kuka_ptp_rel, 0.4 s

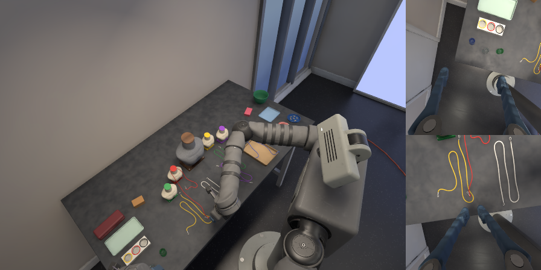R joints 90 -11 -96 98 -141 114 -93, 379 166 941, 25 -7 -96, -26 -97 0, 22. L joints 81 87 -65 102 131 -118 46, 451 544 1068, 17 -2 -98, -15 -99 0, 124. Camera 158 538 1999, 37 -55 -75, -87 -49 -7

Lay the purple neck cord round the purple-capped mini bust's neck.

R: PTP_REL {A1 0.04, A2 0.01, A3 -0.02, A4 0.02, A5 0.06, A6 -0.05, A7 0.04}
